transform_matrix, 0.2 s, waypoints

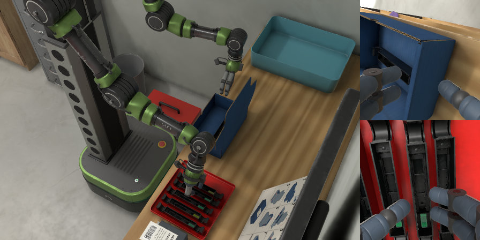R 619 -290 65, 0 4 -100, 4 100 4, 20, tips 0 -19 145, 12 18 146, -12 18 146. L 518 177 90, 8 -70 -71, -8 70 -71, 39, tips 0 29 145, 12 -28 146, -12 -28 147. Base. Camera 1010 -932 1522, -33 49 -80, 86 50 -5
right matrix: -0.999 0.040 0.004 0.619 0.040 0.998 0.042 -0.290 -0.002 0.042 -0.999 0.065; gripper: 0.020; thumb: 0.000 -0.019 0.145; index: 0.012 0.018 0.146; middle: -0.012 0.018 0.146
left matrix: -0.994 -0.082 0.076 0.518 -0.111 0.703 -0.702 0.177 0.004 -0.706 -0.708 0.090; gripper: 0.039; thumb: 0.000 0.029 0.145; index: 0.012 -0.028 0.146; middle: -0.012 -0.028 0.147
base: 0.000 0.000 0.000

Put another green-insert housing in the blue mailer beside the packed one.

right matrix: -0.999 0.039 0.006 0.622 0.039 0.998 0.040 -0.287 -0.005 0.040 -0.999 0.048; gripper: 0.012; thumb: 0.000 -0.015 0.144; index: 0.012 0.016 0.145; middle: -0.012 0.015 0.145
left matrix: -0.994 -0.079 0.080 0.518 -0.112 0.703 -0.702 0.177 -0.001 -0.706 -0.708 0.089; gripper: 0.040; index: 0.012 -0.027 0.146
